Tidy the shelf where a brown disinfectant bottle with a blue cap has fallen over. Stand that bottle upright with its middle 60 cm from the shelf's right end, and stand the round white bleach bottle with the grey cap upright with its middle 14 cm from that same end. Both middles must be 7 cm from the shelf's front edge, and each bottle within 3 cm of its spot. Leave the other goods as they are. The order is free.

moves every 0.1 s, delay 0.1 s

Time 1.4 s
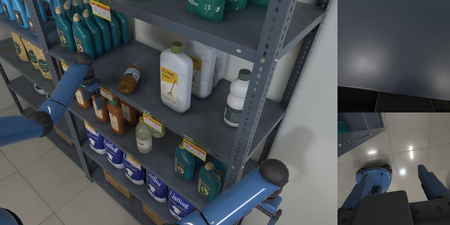C542 R568707350500600500574500433094e500670314 L411705491500600500574500433094e383669420

hold
L500494499503499496500
L501486499507497490500
L502480497509495486500
L502476495509495485500
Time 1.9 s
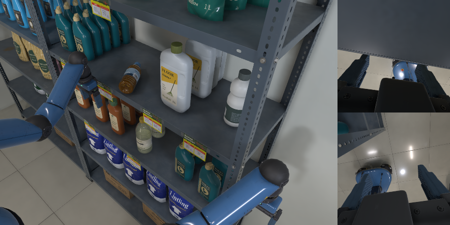C542 R568707350500600500574500433094e500670314 L412698490515598511578495437094e379675417

R499499499 L503471494508494485500
L505466494508494485500
L510461495507493486500
L516456496505492486500
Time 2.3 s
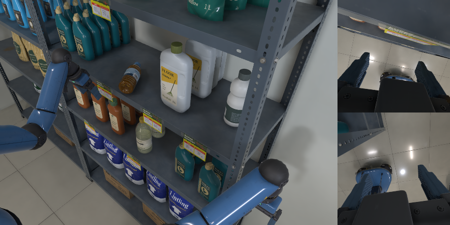C542 R568707350500600500574500433094e500670314 L415685488533591523581485443094e375679414

L523454498504492487500
L528455500502491490500
L533459501500491492500
L537464501498490494500
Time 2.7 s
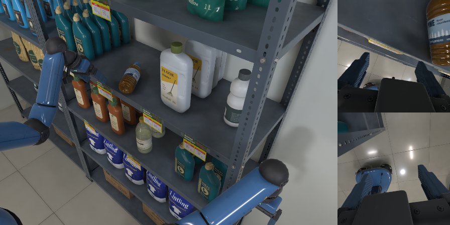C542 R568707350500600500574500433094e500670314 L427665488543584532585474454094e381673418

L542472501496490497500
L546480501495490499500
L543489500495491501500
L537498498496492501500
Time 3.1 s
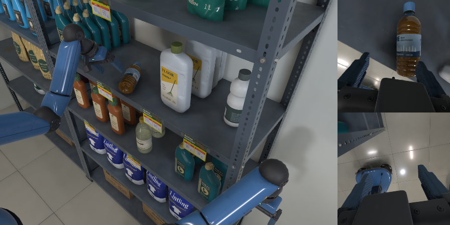C542 R568707350500600500574500433094e500670314 L448656488539586532591469471094e394662420

L524502498497495501500
L509501499
hold
hold
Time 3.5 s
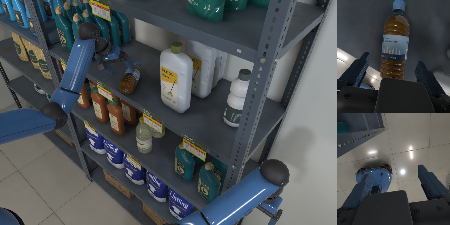C542 R568707350500600500574500433094e500670314 L453656487538587531592470475094e398659419

hold
hold
L506510504499500501494
L512521509497500503500
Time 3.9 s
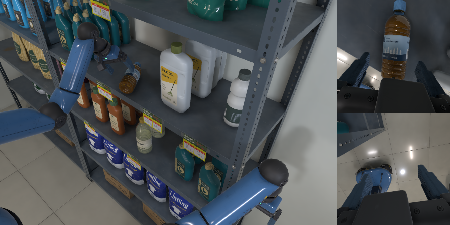C542 R568707350500600500574500433094e500670314 L453658488537588531592470475094e399659419

L515527513494500505500
L514527516492499507504
L509519514490499508500
L505509509489500509500
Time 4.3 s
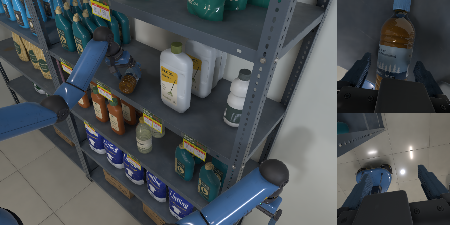C542 R568707350500600500574500433094e500670314 L460670495526595517595478479088e403648423

L502506503489501508500
L500507499490500505500
L499504498494499503500
L499500499498500501500
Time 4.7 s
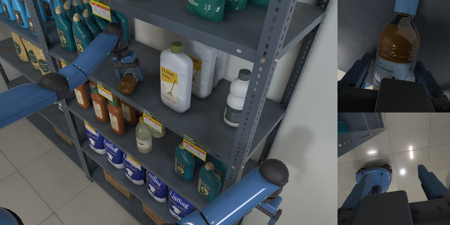C542 R568707350500600500574500433094e500670314 L460672495518598506597483481088e405630426

hold
L500500501500500500460
L500500500500500500460
L500499500500500500460
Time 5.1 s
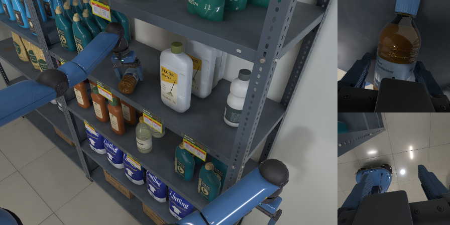C542 R568707350500600500574500433094e500670314 L460672495518598505597483481088e405629427

hold
hold
L499499499500500500460
L499499499500500500490
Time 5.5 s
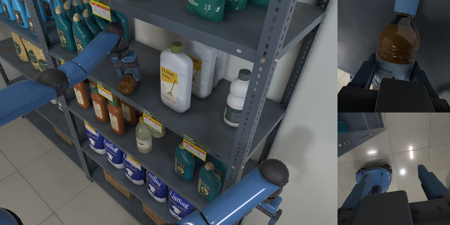C542 R568707350500600500574500433094e500670314 L460672495518598505597483481067e405629427

L499499499500500500490
L500498500500500500490
L500492500502500499500
L499486500504500499500
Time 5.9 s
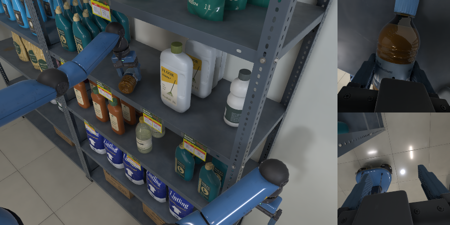C542 R568707350500600500574500433094e500670314 L460671495519598506597483481067e405630426

L500482500505500499500
L500480500504500499500
L499486499
L499493499501500500500
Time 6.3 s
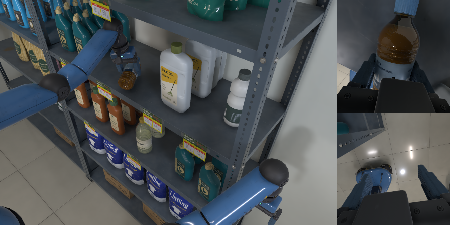C542 R568707350500600500574500433094e500670314 L460665496520597512596483480067e405633426

hold
hold
hold
hold
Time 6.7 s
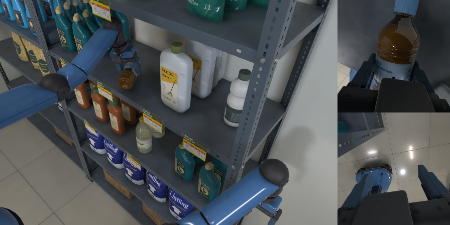C542 R568707350500600500574500433094e500670314 L460665496520597512596483480067e405633426

L499496498
hold
hold
L499497498
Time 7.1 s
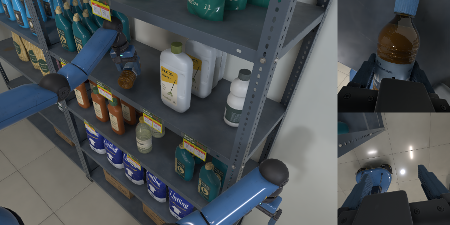C542 R568707350500600500574500433094e500670314 L460665496520597512596483480067e405633426

hold
hold
L510496509505501495500
L520494519511503490500
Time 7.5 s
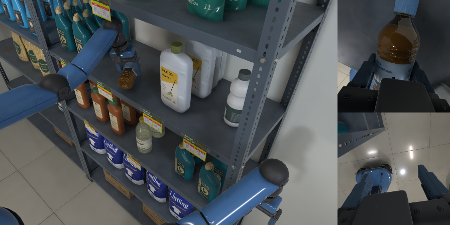C542 R568707350500600500574500433094e500670314 L462665497523596515596481479067e405633426

L523491522513504488500
L522490522514504488500
L520489521515504489500
L517487518516504489500
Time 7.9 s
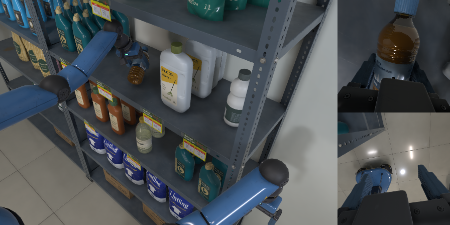C542 R568707350500600500574500433094e500670314 L472662507540586532590470468067e405635425

L513486512516504490500
L509487508516504491500
L505487503517504491500
L501488499517503492500
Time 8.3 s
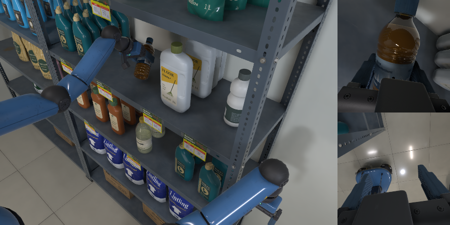C542 R568707350500600500574500433094e500670314 L477657512554569549583467454067e403648422

L497489496517503493500
L494490492517503493500
L491491489518503493500
L489492487518503494500
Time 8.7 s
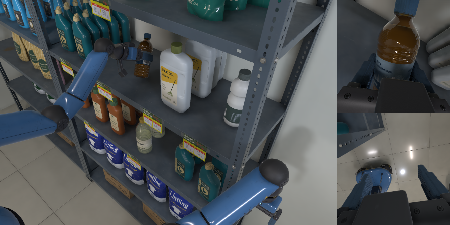C542 R568707350500600500574500433094e500670314 L475654509563547561577473442067e398665415

L487493485518502494500
L486493484518502494500
L486495483518503495500
L486496482518503494500
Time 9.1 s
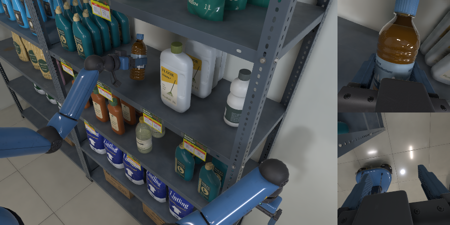C542 R568707350500600500574500433094e500670314 L468652501569520569572485432067e391680406

L485497482517502494500
L485498482517502494500
L486499482517503495500
L487499483515502495500
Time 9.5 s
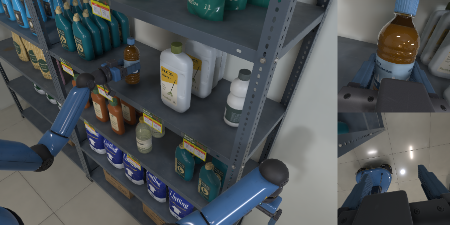C542 R568707350500600500574500433094e500670314 L462652494573496568568497427067e383692395

L492498489509501497500
hold
L500498500
hold
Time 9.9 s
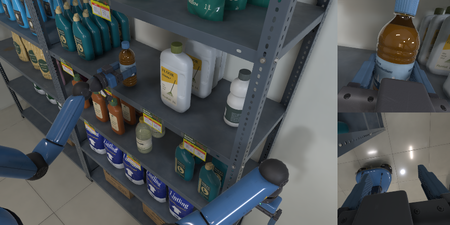C542 R568707350500600500574500433094e500670314 L460652492573492568568500427067e380694392

hold
hold
L499502498
L499507499
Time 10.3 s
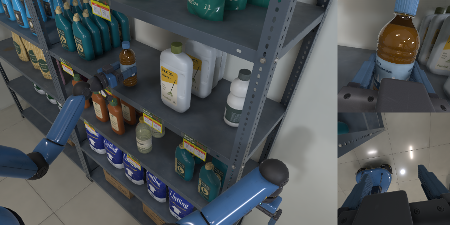C542 R568707350500600500574500433094e500670314 L461653492573492568568500427067e380694392

L499508499501500499500
L499506499
hold
L500499499
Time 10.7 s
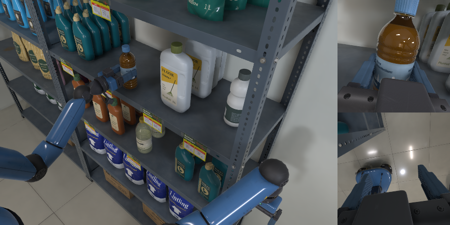C542 R568707350500600500574500433094e500670314 L460656492573491568568500427067e379695391

hold
hold
L500500499500500500527
hold
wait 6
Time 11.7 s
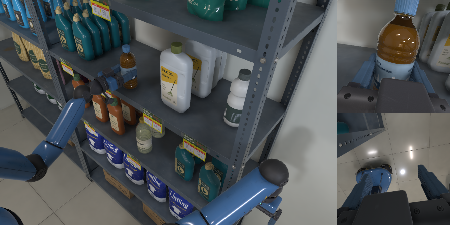C542 R568707350500600500574500433094e500670314 L461656492573491568568500427079e379695391

hold
hold
L494500496
L486500488
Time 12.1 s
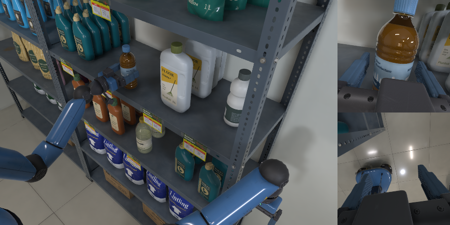C542 R568707350500600500574500433094e500670314 L460656492573491568568500427094e379695390

L478499479
L471499472
L468499469
L468499469
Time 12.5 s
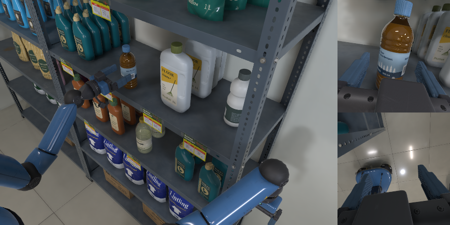C542 R568707350500600500574500433094e500670314 L450656482573491568568500427094e371701380

L471499473
L476500477
L484500484
hold
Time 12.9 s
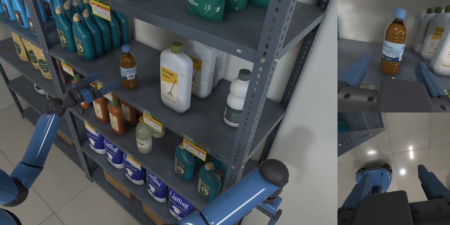C542 R568707350500600500574500433094e500670314 L437656471573491568568500427094e364705371

hold
hold
hold
hold
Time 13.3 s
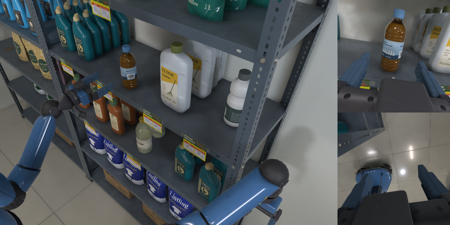C542 R568707350500600500574500433094e500670314 L437656470573491568568500427094e364705371

R491495503506500495500 L499499499
R482490507512501489500
R475485511514501487500
R470481516514501488500
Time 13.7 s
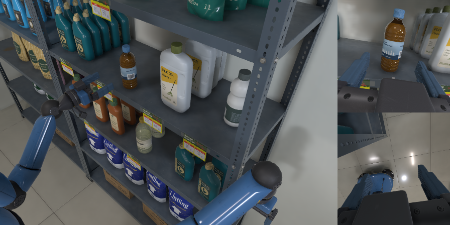C542 R563704352511599511574500432094e491681310 L437656470573491568568500427094e364705370

R466477522513501488500
R465474527512502489500
R466473530511502490500
R467472531511501490500
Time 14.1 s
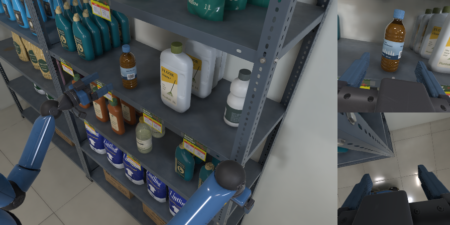C542 R547692365531590531572499430094e479690311 L437656470573491568568500427094e364705370

R469470532510501491500 L500500500
R472469533509501491500
R476467535509501491500
R481465537509501491500
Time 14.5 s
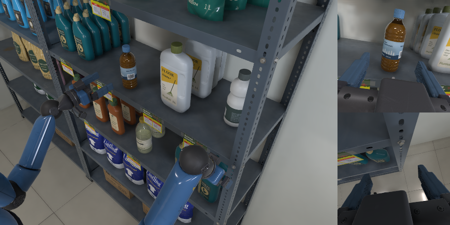C542 R534678380544579543571499429094e471691317 L437656470573491568568500427094e364705370

R488463539509501491500
R496462540510501490500
R505462538510501490500
R513462537509500491500
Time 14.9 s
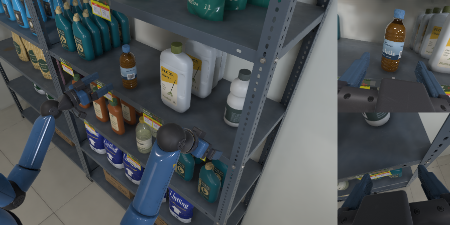C542 R532661397556565552569499428094e470686327 L437656470573491568568500427094e364705370

R520462535508500491500
R525464532508501491500
R524469527507500492500
R519476521506500494500
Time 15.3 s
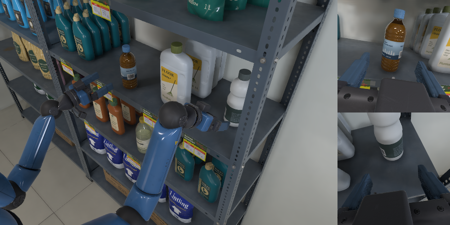C542 R541647410563552558568498427094e475677335 L437656470573491568568500427094e364705370

R511487511
R504496503501500498500
hold
hold
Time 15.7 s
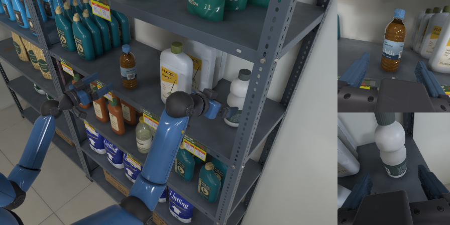C542 R545642415565547560568498427094e476675337 L437656470573491568568500427094e364705370

hold
hold
R509499508504500497500
R519497517508500494500
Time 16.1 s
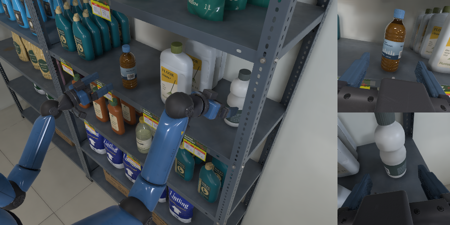C542 R545642415566546560568498427094e476675336 L437656470573491568568500427094e364705370

R528498525507500495500
R534498530504500497500
R534499531503500498500
R530499528
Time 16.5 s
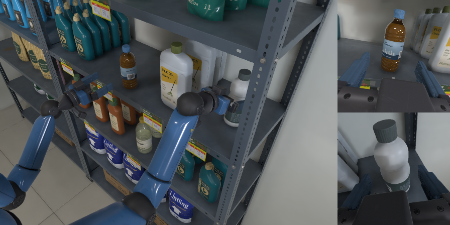C542 R558641427568536563568500427094e481667340 L437656470573491568568500427094e364705370

R523498522501500499500
R516498515
R508499507
hold
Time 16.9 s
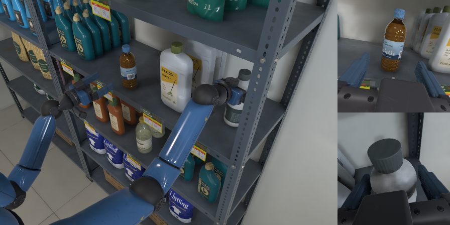C542 R568641436569535564568500427094e484659343 L437656470573491568568500427094e364705370

hold
R500499500500500500460
R501500500500500500460
R500500500500500500460
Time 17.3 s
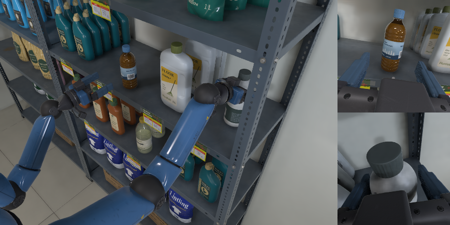C542 R568641436569535564568500427094e485659343 L437656470573491568568500427094e364705370

hold
R499499500500500500460
R500499499500500500460
R500498499501500500490
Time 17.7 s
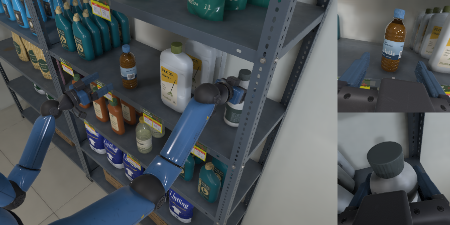C542 R568641436569534564568500427076e485659343 L437656470573491568568500427094e364705370

R500494499501500500490
R500489499500500500490
R500484499
R498483499
R497487498
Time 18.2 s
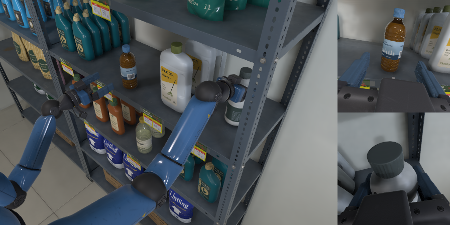C542 R569638436569535564568500427076e485657344 L437656470573491568568500427094e364705371

hold
hold
hold
hold
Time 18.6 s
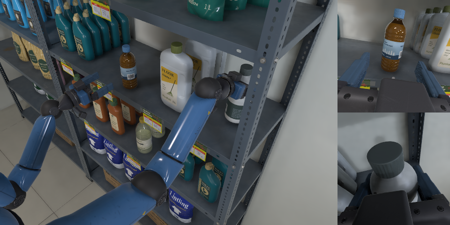C542 R568637436569535564568500427076e485656344 L437656470573491568568500427094e364705370

hold
hold
hold
hold
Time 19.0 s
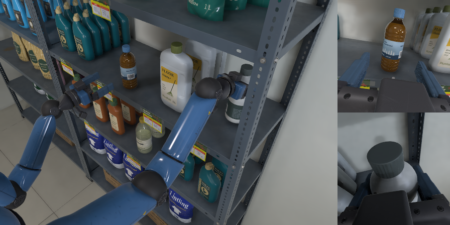C542 R569637436569535564568500427076e485656344 L437656470573491568568500427094e364705370

hold
R497496498
R497495498
R497496498
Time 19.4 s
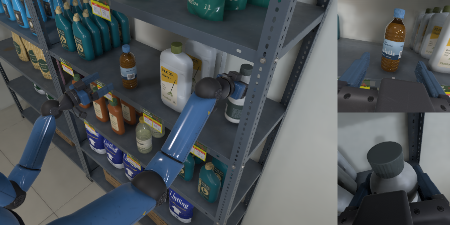C542 R568636436569535564568500427076e485657344 L437656470573491568568500427094e364705370

hold
R498497498
hold
R497497497
R492497493
R487498488
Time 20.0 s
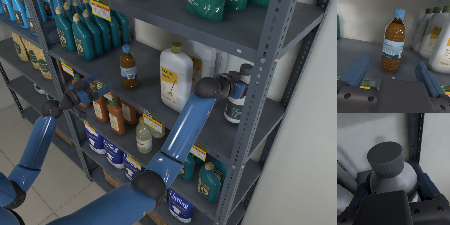C542 R567636435569535564568500427076e485658343 L437656470573491568568500427094e364705370

R481498483
R477498479
R475498477
R474498476
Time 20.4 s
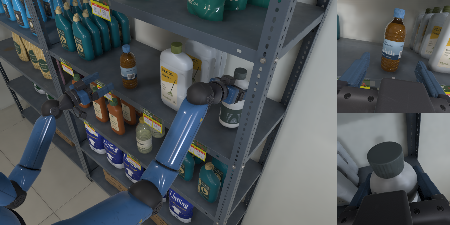C542 R558637427569535564568500427076e480668340 L437656470573491568568500427094e364705370

R476498479
R479499482
R484502486
R488506490
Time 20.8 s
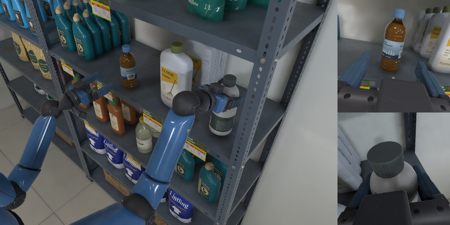C542 R549638419569534564568500427076e476675336 L437656470573491568568500427094e364705370

R493507493
R496506496
hold
hold
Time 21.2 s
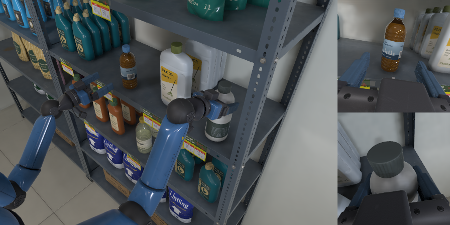C542 R548641417569535564568500427076e474678334 L437656470573491568568500427094e364705370

hold
hold
R499499499500500500518
hold
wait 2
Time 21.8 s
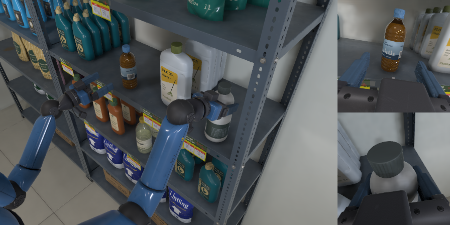C542 R548641417569535564568500427076e474678334 L437656470573491568568500427094e364705370

hold
R499501500500500500500
R495501495
R487501487
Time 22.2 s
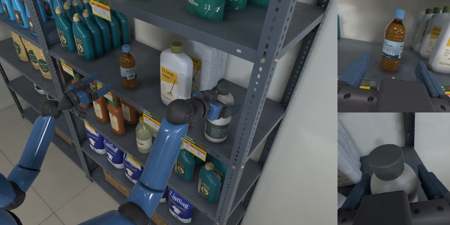C542 R547641417569534564568500427094e474679334 L437656470573491568568500427094e364705370

R478501479
R471499473
R468499470
R468500470
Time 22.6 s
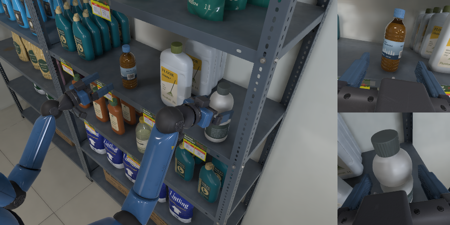C542 R535641405569534564568500427094e468686329 L437656470573491568568500427094e364705370

R471500473
R476500477
R484501484
R493501494
